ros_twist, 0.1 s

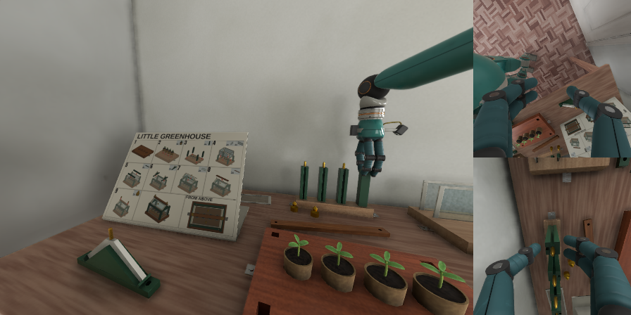R 485 -573 144, -1 0 -100, -75 66 0, 35, tips 0 -27 146, 12 26 147, -12 26 146. L 315 255 312, 0 0 -100, 97 26 0, 45, tips 0 32 146, 12 -31 147, -12 -31 147. Base. Head -22 8. Camera 194 -35 246, 92 -37 -14, -37 -93 0

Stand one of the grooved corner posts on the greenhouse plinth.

right_twist: {linear: {x: -0.003, y: -0.002, z: -0.038}, angular: {x: 0.00, y: 0.00, z: 0.00}}
right_gripper: {position: 0.031}
right_thumb: {thumb_x: 0.000, thumb_y: -0.019, thumb_z: 0.010}
right_index: {index_x: 0.000, index_y: 0.010, index_z: 0.010}
right_middle: {middle_x: 0.000, middle_y: 0.000, middle_z: 0.000}
left_twist: {linear: {x: 0.000, y: 0.000, z: 0.000}, angular: {x: 0.00, y: 0.00, z: 0.00}}
left_gripper: {position: 0.045}
left_thumb: {thumb_x: 0.000, thumb_y: 0.000, thumb_z: 0.000}
left_index: {index_x: 0.000, index_y: 0.000, index_z: 0.000}
left_middle: {middle_x: 0.000, middle_y: 0.000, middle_z: 0.000}
cmd_vel: {linear: {x: 0.000, y: 0.000}, angular: {z: 0.00}}
head: {pan: 0.00, tilt: 0.00}
